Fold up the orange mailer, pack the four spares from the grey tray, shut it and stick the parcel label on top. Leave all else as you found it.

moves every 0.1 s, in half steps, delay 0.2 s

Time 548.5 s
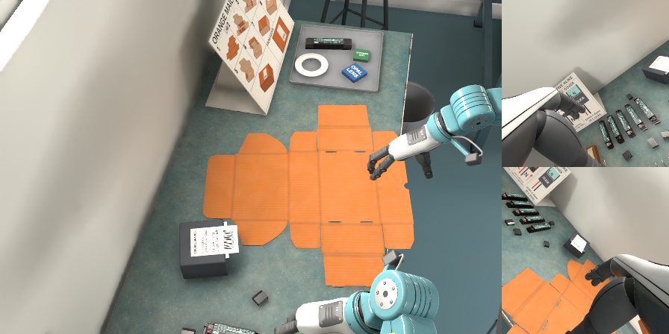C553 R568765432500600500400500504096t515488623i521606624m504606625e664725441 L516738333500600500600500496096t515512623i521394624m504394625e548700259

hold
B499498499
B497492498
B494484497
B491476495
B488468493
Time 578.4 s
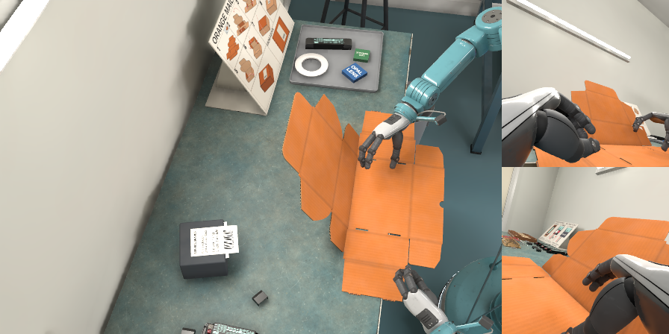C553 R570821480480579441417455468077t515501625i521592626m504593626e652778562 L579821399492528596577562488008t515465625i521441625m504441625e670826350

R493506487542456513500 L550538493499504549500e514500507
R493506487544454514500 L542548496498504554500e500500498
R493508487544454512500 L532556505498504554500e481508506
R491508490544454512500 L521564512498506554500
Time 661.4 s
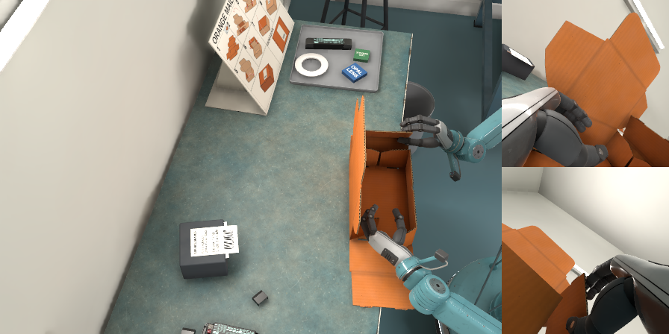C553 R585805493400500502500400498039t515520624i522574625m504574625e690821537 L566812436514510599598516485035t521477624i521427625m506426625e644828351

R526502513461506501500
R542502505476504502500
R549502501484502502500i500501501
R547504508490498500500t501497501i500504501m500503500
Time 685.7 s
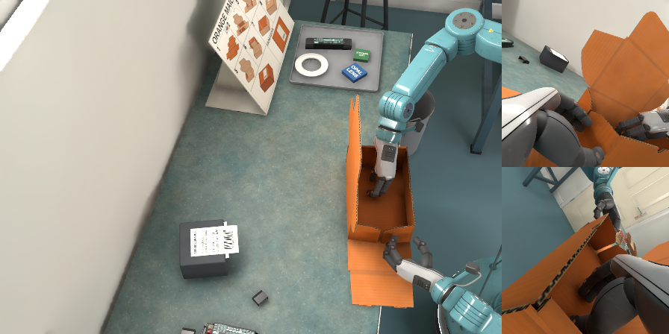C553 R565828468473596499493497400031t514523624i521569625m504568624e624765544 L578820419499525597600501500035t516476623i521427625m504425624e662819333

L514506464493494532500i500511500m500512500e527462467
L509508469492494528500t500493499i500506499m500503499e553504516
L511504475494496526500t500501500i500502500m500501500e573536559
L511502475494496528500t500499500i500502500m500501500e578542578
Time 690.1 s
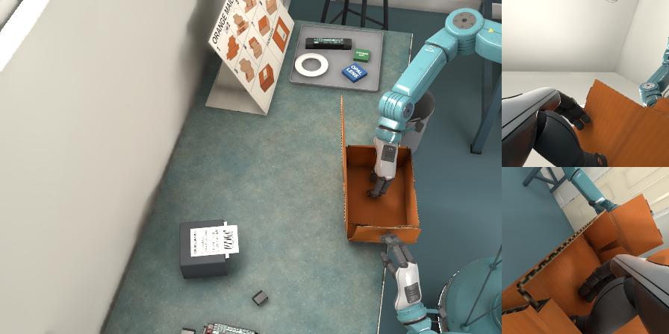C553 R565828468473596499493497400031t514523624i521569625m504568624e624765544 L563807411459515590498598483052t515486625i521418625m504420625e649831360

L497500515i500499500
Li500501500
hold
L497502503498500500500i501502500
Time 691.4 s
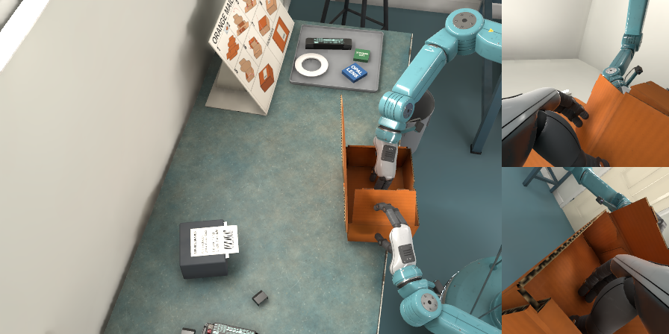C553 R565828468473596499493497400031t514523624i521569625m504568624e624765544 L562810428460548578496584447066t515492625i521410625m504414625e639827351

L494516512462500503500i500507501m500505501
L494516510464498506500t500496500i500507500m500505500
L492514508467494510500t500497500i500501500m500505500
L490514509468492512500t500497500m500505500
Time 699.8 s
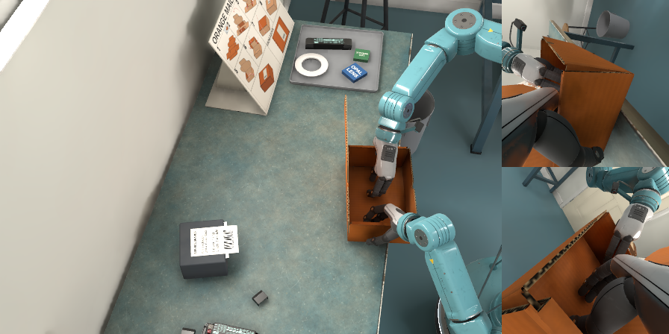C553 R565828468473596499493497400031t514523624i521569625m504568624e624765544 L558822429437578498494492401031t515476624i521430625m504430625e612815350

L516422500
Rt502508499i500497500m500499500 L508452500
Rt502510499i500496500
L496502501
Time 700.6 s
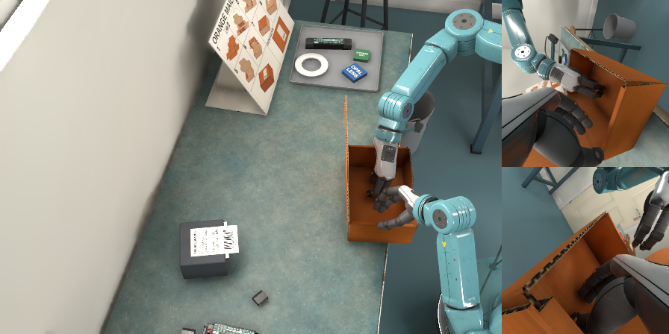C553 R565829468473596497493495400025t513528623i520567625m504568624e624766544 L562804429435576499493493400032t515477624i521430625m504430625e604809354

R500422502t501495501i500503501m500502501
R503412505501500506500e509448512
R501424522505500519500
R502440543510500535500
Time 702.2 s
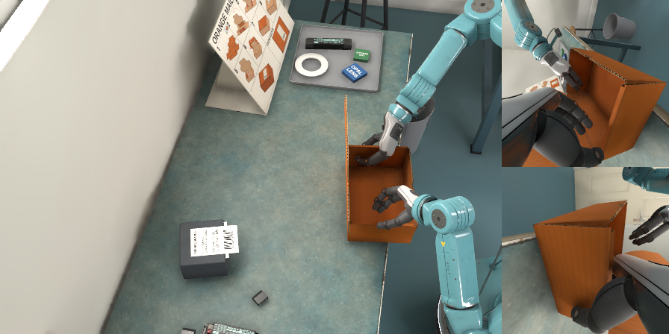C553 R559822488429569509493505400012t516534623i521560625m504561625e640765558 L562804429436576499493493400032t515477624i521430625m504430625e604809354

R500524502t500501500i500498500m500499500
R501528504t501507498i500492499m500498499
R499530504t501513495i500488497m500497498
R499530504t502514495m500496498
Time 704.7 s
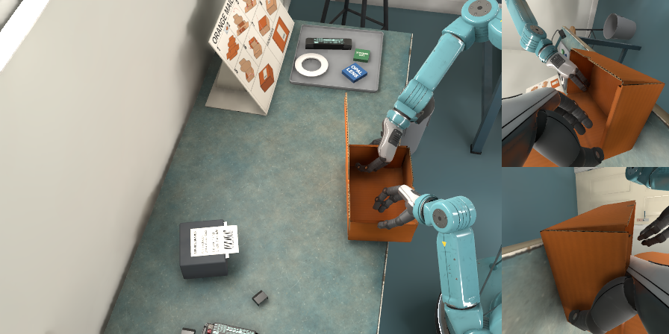C553 R559826487432573509493506400019t515530624i521563625m504564625e637766556 L562804429435576499493493400032t515477624i521430625m504430625e604809354

R514500509499502502500t500503499i500498499m500499499
R518494506499500502500t501510497i500494498m500497499
R515496503498500500500t502519494i499489496m501495498
R512500499498500499500t502519493i499488496m501494498
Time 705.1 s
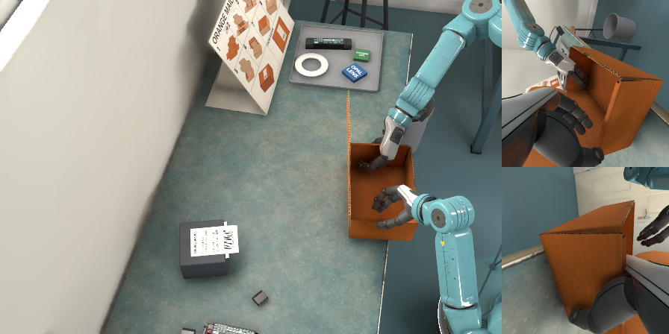C553 R562826488435576510491506401015t515532624i521561625m504562625e638764557 L562804429436576499493493400032t515477624i521430625m504430625e603809354

Rt502524489i499483493m500492497
R502502500m500493497
Rt503523489i499483493m500492497
Rm501491497
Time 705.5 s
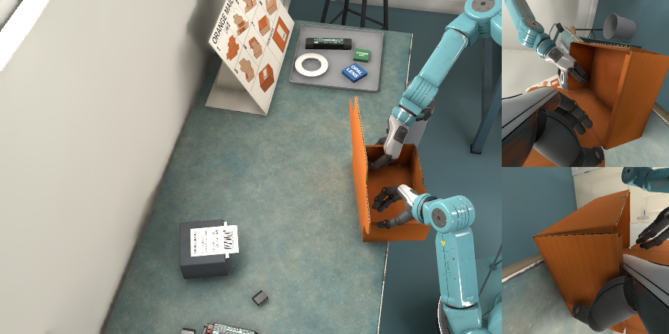C553 R564826488436577510491505401004t516539622i521558624m504559624e640764558 L562804429435576499493493400032t515477624i521430625m504430625e603809354

Rt503524489
Ri500483493
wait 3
R499502502500500500500
hold
L501500498
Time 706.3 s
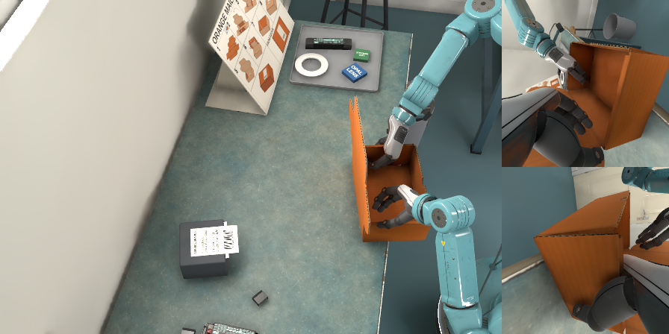C553 R564826488436576509491505401004t515539622i519557624m505558624e640764558 L562804429436576499493493400032t515477624i521430625m504430625e604809354

hold
hold
L500502500
hold
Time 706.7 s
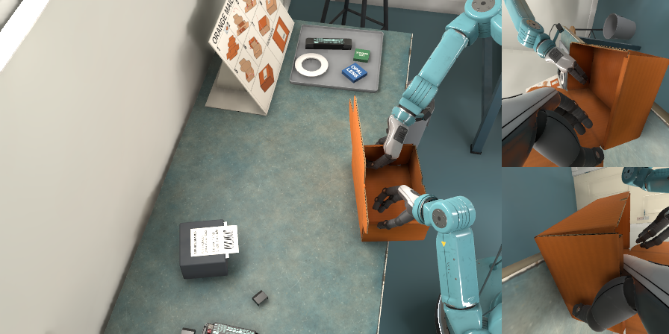C553 R564826488437577510491505401004t515539622i519557624m505558624e640764558 L562804429436576499493493400032t515477624i521430625m504430625e604809354

R500502500
R500510500
R500518500
R500524500
R500528500
R500532502 L498502500
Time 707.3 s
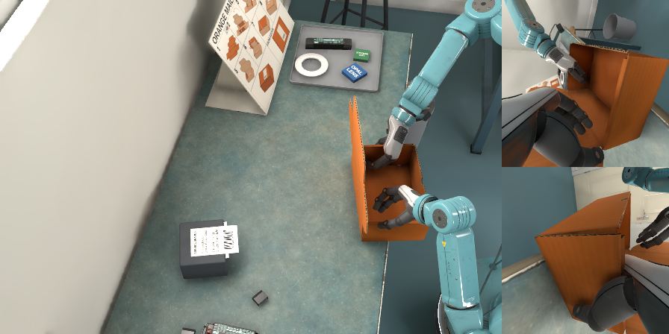C553 R564826488436576509491505401004t515538623i519556624m505558624e640764558 L563804429435576499493493400032t515477624i521430625m504430625e604809354

R499534502
R499536502
R499538502
R499540502
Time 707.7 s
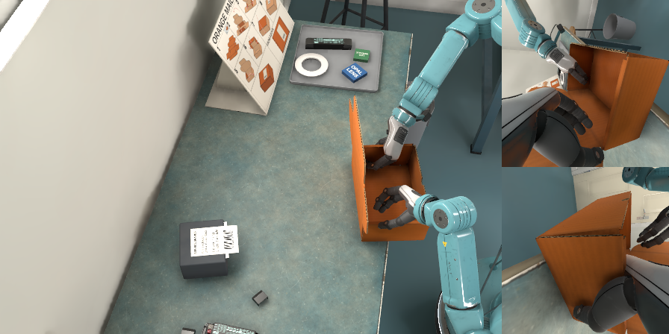C553 R564826488436577510491505401004t513538623i519556624m505557624e640765558 L563804429435576499493493400032t515477624i521430625m504430625e604809353

hold
hold
hold
hold
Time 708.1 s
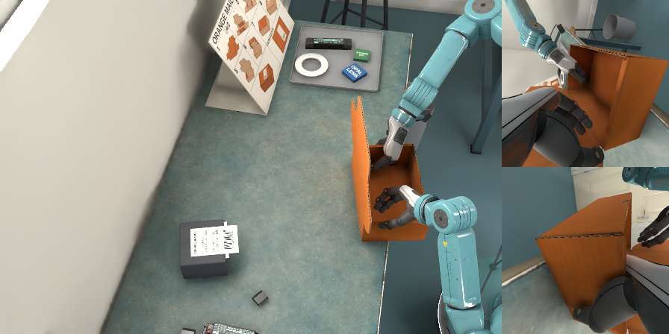C553 R564827488437577510491505401004t512537623i519555623m505557624e640765558 L563804429435576499493493400032t515477624i521430625m504430625e604809353

L494502501
L492502502
hold
hold
hold
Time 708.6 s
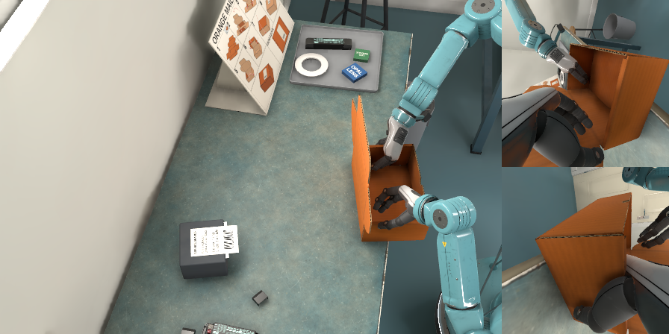C553 R564827488437577510491505401004t512537623i519555623m505557623e639765558 L562804429435576499493493400032t515477624i521430625m504430625e604809354

Rt505522491i502489495m500496498
Rt505519493i502491497m500497499
Rt502510497i500495498m500498499
Rt500501500i499500500m500499500
Rt501500500i498501500m500501500
Rt501501499
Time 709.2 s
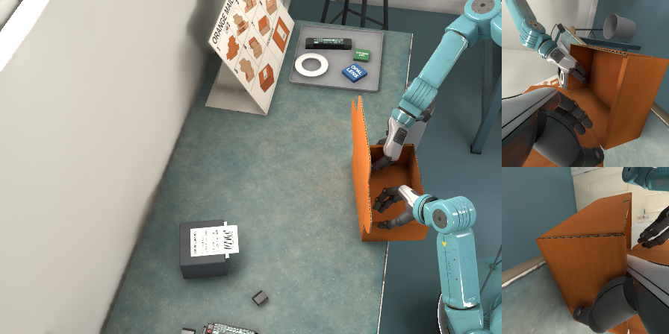C553 R564827488437577509491505401005t512536623i520555623m505557623e639765558 L562804429435576499493493400032t515477624i521430625m504430625e604809354

hold
R497534507t501501499i500502500m500502500
Rt502502499i500501500
R496534507m500501500
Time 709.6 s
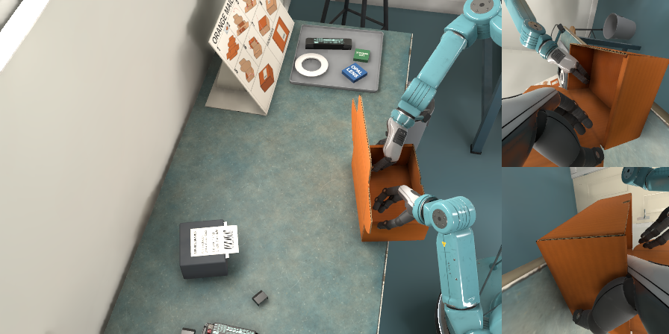C553 R565828487439579509492505400009t511533623i519556624m505558623e639764557 L562804429435576499493493400032t515477624i521430625m504430625e604809354

hold
Rt502503500
R496534509t502504500 L496502501
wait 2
R496518507t503498500i500506501m500506501 L491492490515490486500t500506500i500494500m500494500
R496498507t504498500i501505501m500504501 L487484480530480470500t500511500i500489500m500489500
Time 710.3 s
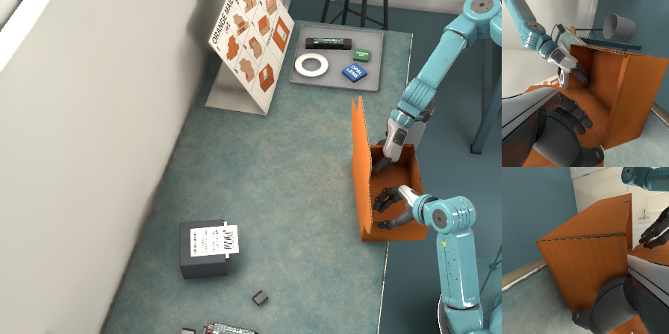C553 R565828487439579509492505400010t512533623i519557624m505559623e638764557 L562804429435576499493493400032t515477624i521430625m504430625e604809354

R497470507t504491500i501511501m500510501 L485482473537476465500m500491500
R501440504t503490501i502509501 L487482470539476464500
R509418502t501492501m500506501 L488484468539476464500e527518492
R512412497t499497501 L486486466537476467500e528520498
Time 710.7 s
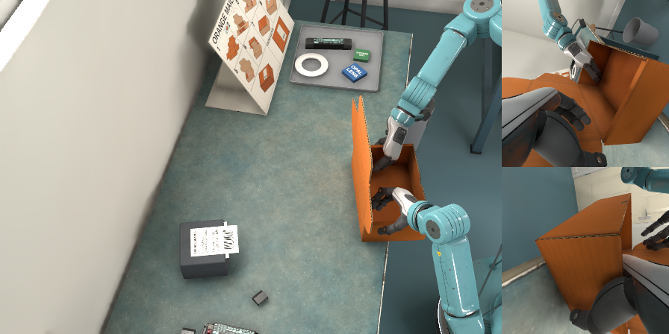C553 R564825488438578510492506401020t515530623i519564625m505565625e640763558 L561801426449586507505511401050t515485624i521421625m504420625e606810352

R512424479500498500500t499494500i500507500m499507500 L484490467537476467500
R512440456498494499500t499490500i500512500m499512500 L484492465537476465500
R510466430497490497500t499486500i500514500m500514500e463478474 L484494465537476465500
R508488412497488497500t500499500i501500500m500499500e445488459 L484496465537476465500
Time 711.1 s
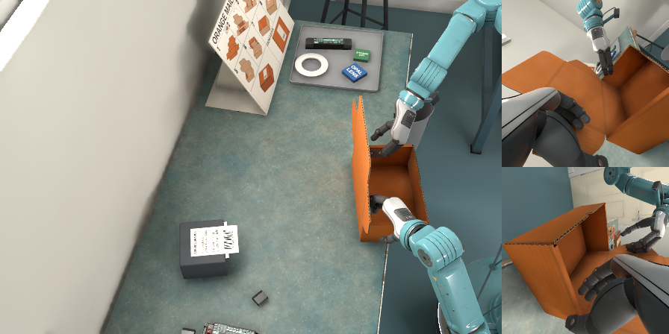C553 R567808486436577509492505400036t516521624i521572625m504572625e642755560 L559798419469592525528534410053t515488624i521419625m504419625e612814350

R504512411497488497500t500499500i500501500m500501500e443504456 L482498465537476465500
R500530420495490497500t500495500i500506500m500506500e446518455 L480500466537476467500t500502500i500497500m500497500
R495544435495490497500t500488500i500513500m500513500e456528461 L481504470537474467500t500508500i500492500m500492500
R490554447497490497500 L479506470537474465500t500510500i500490500m500490500
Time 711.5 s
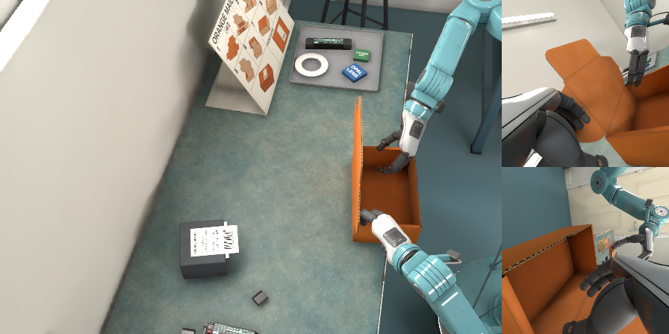C553 R568804469438578503500503400051t515513624i521580626m504580625e632753553 L556797412487587547553546429053t515488624i521419625m504419625e617818351

R483554455498490499500 L477510472537476465500m500492500
R477550462498492499500 L478512474537476465500
R464536476 L479514478537476467500m500499500
R452522489 L475516481537476467500
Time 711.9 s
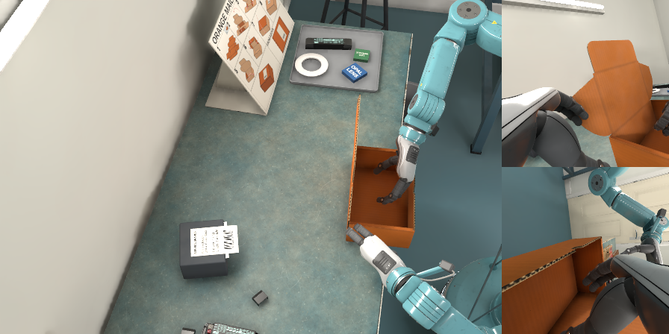C553 R566815457440580497507501400075t515502625i521592626m504592625e624759544 L552797407497573568576546454072t515496624i521409625m504410625e622822353

R457510500500506500500 L474520485537476465500e521518538
R469504507498512500500 L475522489537476465500
R476500512499516502500 L475524491537476467500
R476500512500518500500 L475526491537474467500e527514512
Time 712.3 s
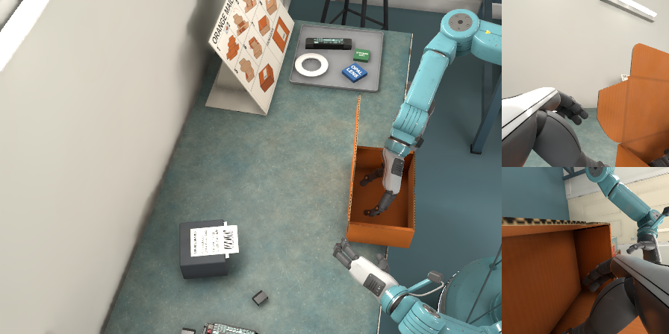C553 R558820453440580496507500400076t515501624i521593626m504592625e619761538 L547799403499551586592533481074t515498624i521409625m504408625e627826359

R476500512500516500500 L478528493537476465500e534510494
R476500512500516500500 L482526494535478467500e532508495
R476500512500516500500 L489514498522486480500e519506502
R478502511500516500500 L496506501508494492500
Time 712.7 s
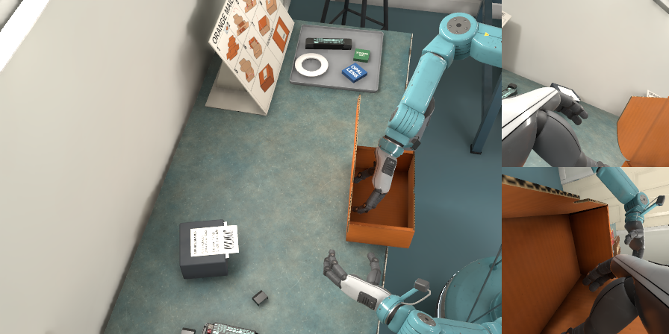C553 R553820456440580503495500400076t515501624i521593626m504592625e619763537 L541804402493526596599510505074t515498624i521409625m504408625e632829363

R485500508
R500500502500504498500
R533506490495506481500
R562516484490510465500
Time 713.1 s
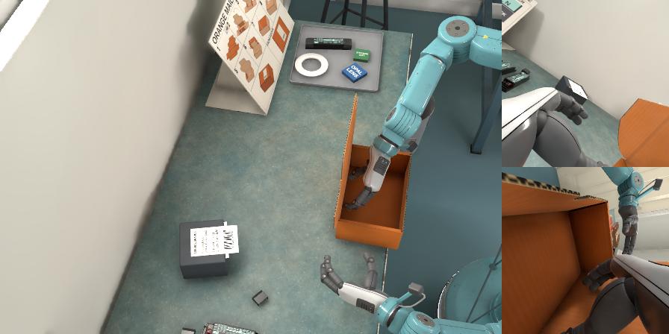C553 R548820459441580509485500401076t515501624i521593626m504593625e618765536 L540805402489517598599499512074t515498624i521409625m504408625e635829363

R562530484487510462500e503504503
R547544489490508467500e500512498
R525548494494504481500e499520496
R510544498
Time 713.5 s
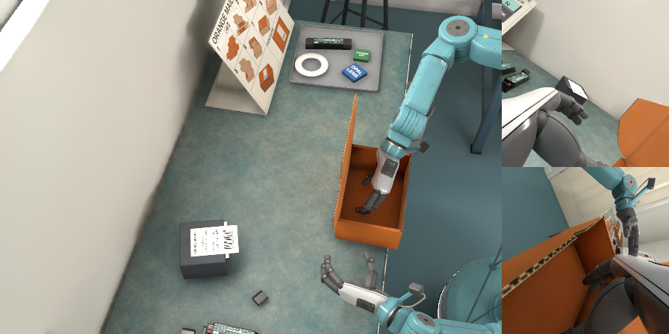C553 R559824456458590506479497402076t515501624i521593626m504593625e619765537 L540805402489517598599500512074t515498624i521409625m504408625e635829363

R502532501
hold
Rt505503501
Rt506503501
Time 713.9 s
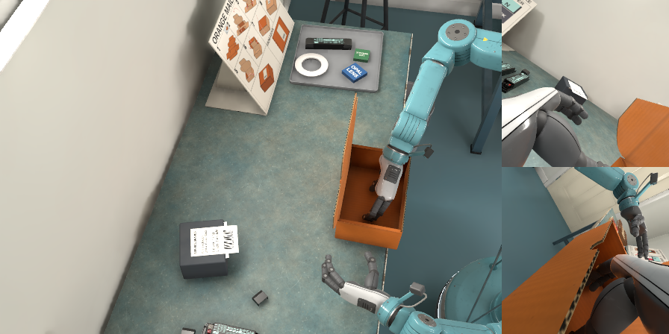C553 R563829454465593504477496403078t511499624i520592625m504593625e618768536 L540805402489517598599500512074t515498624i521409625m504408625e635830363

R497530507501500498500t507504501i502501500 L490502502
Rt508504501 L459506510
Rt508505501 L422512518
Rt509505501i502501500 L405514522
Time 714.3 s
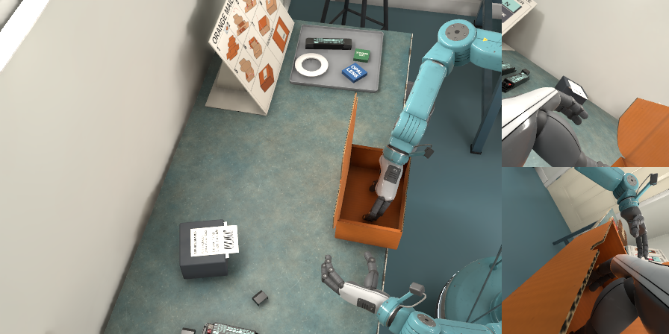C553 R563829454465593505477496403079t511499624i520592625m504593625e618768536 L540805402489517598599500512074t515498624i521409625m504408625e634830363

Rt509505501i502501500 L407512526500502500500
Rt510506501 L423508540500504500500
Ri502500500 L443502554500506500500e449472520
Rt511506502 L472496566502508500500e470482513
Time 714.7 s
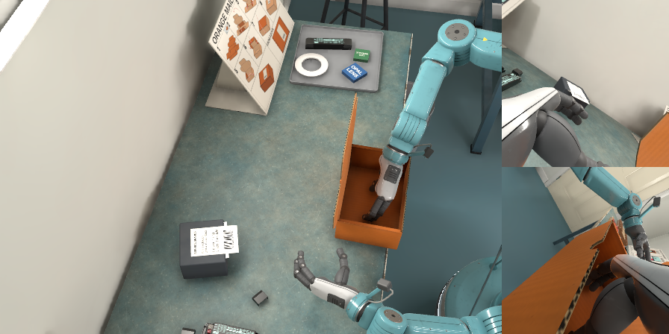C553 R562829454465593505477496403078t512499624i521593625m504593625e618767536 L523807406490517598599500510074t515498624i521409625m504408625e620824366

Rt511506501i502500501 L496490564504508499500e489494513
Rt511507501 L517488554504506499500e505504503
Rt511507501 L529486538502504501500e516508488
Rt512507501 L542488513500502500500
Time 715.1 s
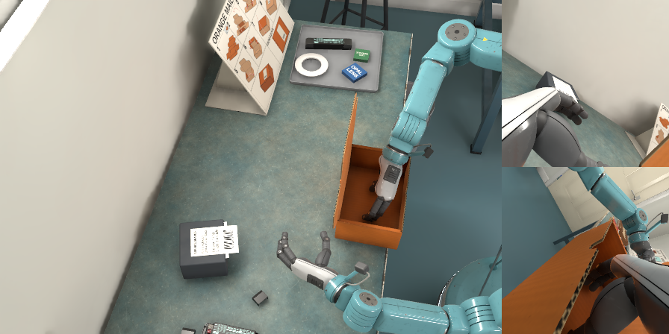C553 R562829454465593505477497403078t513499624i521593625m504593625e618767536 L517806419496515599600500504074t515498624i521409625m504408625e612820370

L551490496
Rt508505501i501501500 L552484496496498499500
Rt504507501i500498500m500498500 L550478505494496499500
Rt502510501i500495500m500497500 L545476518494496499500t503503500
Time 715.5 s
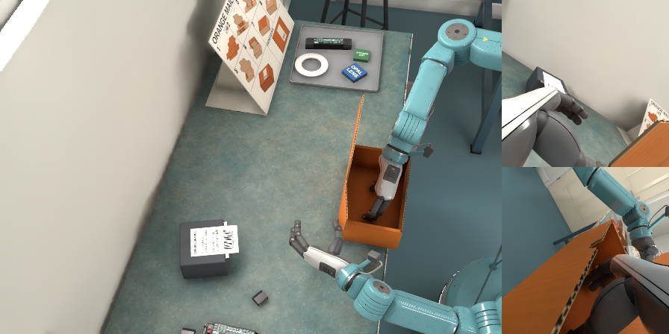C553 R562829455465593505478496403078t513500624i521593626m504593625e618767536 L525803423498515599600500502072t513496624i521409625m504408625e618823366

L542478531494498499500t503506500
L533484544496498499500t503508500
Rt504509501i501497501 L523490548498498499500t503509500e508506517
Rt504507501m500501500 L512498532498498499500e504502507
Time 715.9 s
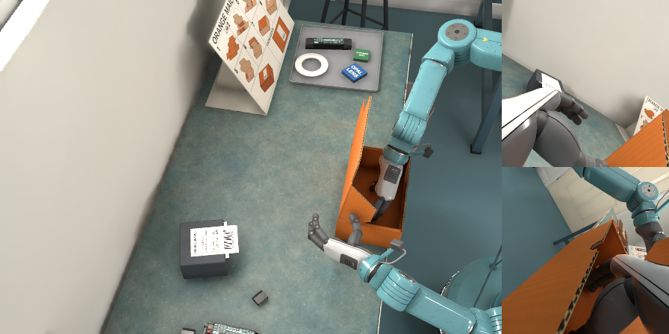C553 R563829454465594505477496403077t511499624i520592625m504590625e618767536 L535798426495520598600500505069t514493624i521409625m504408625e624826365

Rt504505501i501498501 L502502508t502504500e501500494
L502500473e504496464
Ri501499500m500501500 L505496441500502500500t501500500
Rt504506501i501498500 L495492427498508500500t500499500
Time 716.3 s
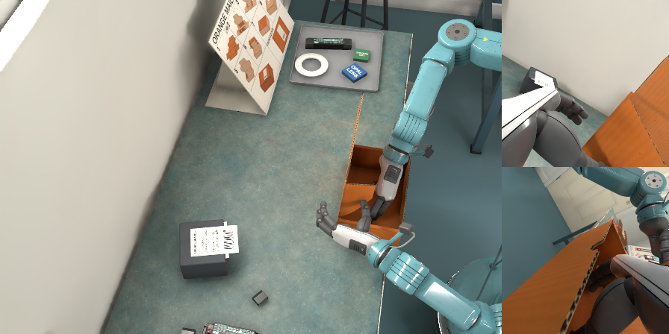C553 R563829454465594505477496403077t511499624i520592626m504591625e618767536 L539797432493521597600500507078t516501624i521409625m504408625e625827367

Rt504508501i501497500m500499500 L483488426496514499500t500498500
L475488426494518499500t499498500
Rt504507501m500499500 L474488430492518500500t499497500
Rt504506501i501498501m500501500 L482492457
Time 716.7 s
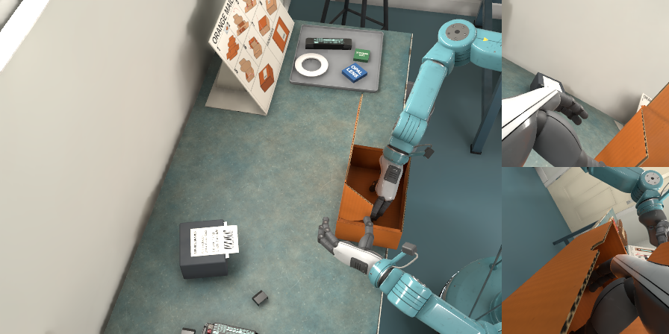C553 R563829454465594505477496403077t511499624i520592625m504591625e618767536 L539795418499523597600500501077t517501624i521409625m504408625e624823354

Rt504505501 L492498483t499499500
Rt504504501i501499501
hold
Rt504507501i501498500
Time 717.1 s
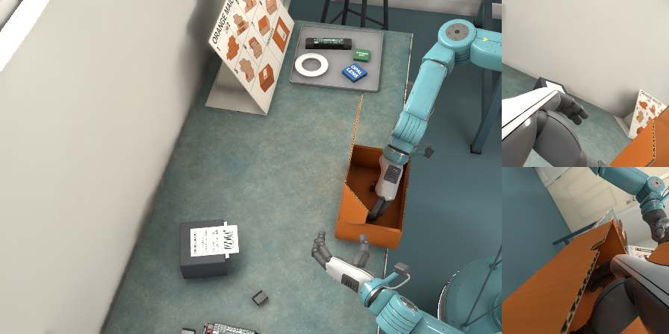C553 R563829454465594504477496403077t511499624i520592626m504591625e618767536 L536793408506526596600500493075t516498624i521409625m504408625e619818347

Rt504509501i501497500m500499500
Rt504510501i501496500
L496504501
Rt505507501i502497501
Rt505506501i502498501m500501500 L496504501
Rt504505501 L496504501500502500500
Rt504504501i501499500
L498480511492502502500t500494500i500507500m500506500
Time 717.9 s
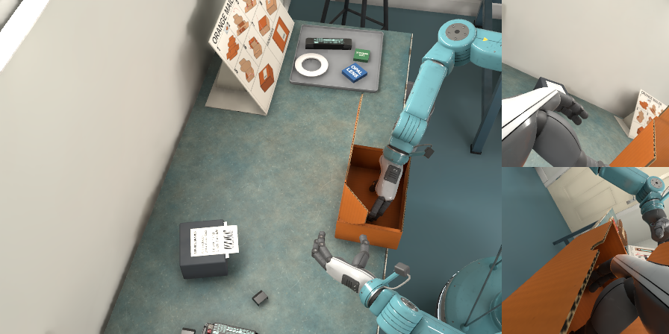C553 R563829454465594505477496403077t511500624i520592626m504590625e618767536 L537793408506526596600500494075t515498624i521409625m504408625e619818347

Rt504505501i501498500 L502438528481506505500t500488500i500512500m500511500
Ri501499500 L506408542471508509500t500488500i500513500m500512500
L506400544467508510500t500489500i500505500m500510500
Rt504504501 L506400544467508510500t500497500i500505500m500505500
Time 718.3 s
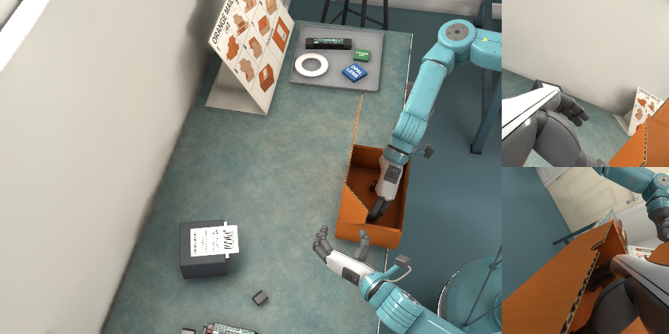C553 R563829454465594505477496403078t511499624i520592625m504591625e618767536 L537787411508532594600502491063t515493624i521415625m504414625e615814346

Rm500501500 L506400544467508510500t500497500m500503500
Ri502500501 L507402546467508510500t500499500i500502500
L507402548469510509500t500490499i500506499m500504499
Rt504503501 L508432552475508508500t500497500i500502500m500502500
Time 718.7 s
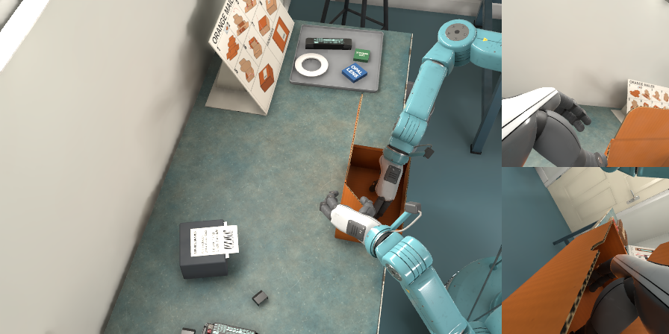C553 R563829454465594505477496403078t511499624i519592625m504591625e618767536 L539766420511555583598506484045t515484624i521424625m504424625e597797347

Rt504506501i501498500m500499500 L508484560482504504500t500495500i500503500m500502500
Rt504509501i501496500m500498500 L507528564492502502500t501489498i500508499m500505499
Rt504510501 L506550562t500501500i500499500m500500501
Rt504509501 L504544544t499502501i500498501m500500501
